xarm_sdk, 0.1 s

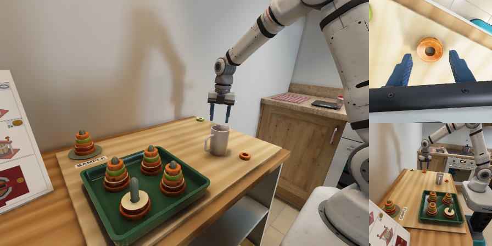R 568 -119 57, 0 0 -100, -87 -50 0, 57. Base. Camera 120 501 306, 69 -63 -34, -66 -75 4
arm.set_servo_cartesian([568.0, -119.2, 57.0, -179.9, 0.3, -60.3])
arm.set_gripper_position(437)
base.move(0.0, 0.0, 0.0)

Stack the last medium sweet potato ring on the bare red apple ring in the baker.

arm.set_servo_cartesian([568.1, -118.5, 53.5, -179.9, 0.3, -60.3])
base.move(-0.2, 0.0, 0.0)
